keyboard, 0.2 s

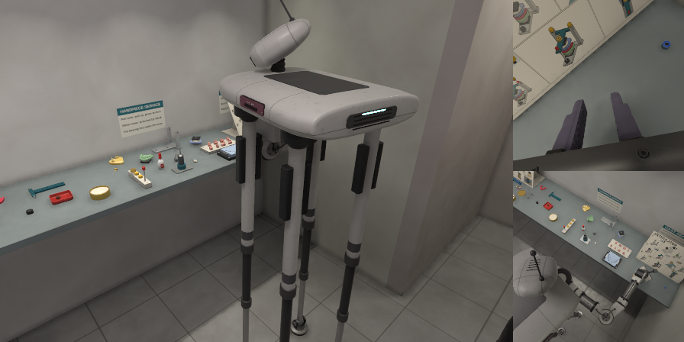R 95 647 1913, -9 79 60, 98 -3 19, 32. Base. Camera 1595, 0 45 89, 100 -1 0

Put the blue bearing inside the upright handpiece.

> d36 f7 w31 i1 e4
